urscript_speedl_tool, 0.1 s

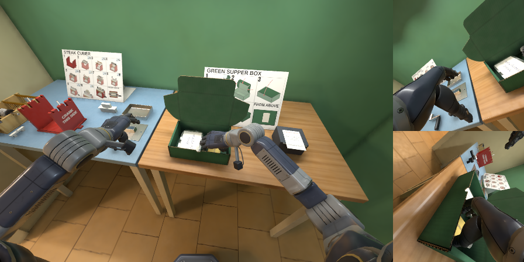R 81 563 443, 7 91 42, -98 0 17, 69, tips 15 5 124, 21 88 125, 4 90 125, -12 89 122, -28 91 108. L -232 409 380, 4 93 37, -8 38 -92, 96, tips 15 13 123, 21 -106 124, 4 -107 125, -12 -107 121, -28 -104 102. Base. Head 0 45. Camera 1459, 0 71 71, 100 0 0

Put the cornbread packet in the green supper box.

speedl(in_tool([-0.063, -0.002, -0.136, 0.00, 0.00, 0.00]), a=5) # right
rq_move(72) # right
set_thumb([0.000, 0.000, 0.000]) # right
set_index([0.000, 0.000, 0.000]) # right
set_middle([0.000, 0.000, 0.000]) # right
set_ring([0.000, 0.000, 0.000]) # right
set_little([0.000, 0.000, 0.000]) # right
speedl(in_tool([0.000, 0.000, 0.000, 0.00, 0.00, 0.00]), a=5) # left
rq_move(0) # left
set_thumb([0.000, 0.000, 0.000]) # left
set_index([0.000, 0.000, 0.000]) # left
set_middle([0.000, 0.000, 0.000]) # left
set_ring([0.000, 0.000, 0.000]) # left
set_little([0.000, 0.000, 0.000]) # left
set_base([0.000, 0.000, 0.00])
set_head([0.00, 0.00])
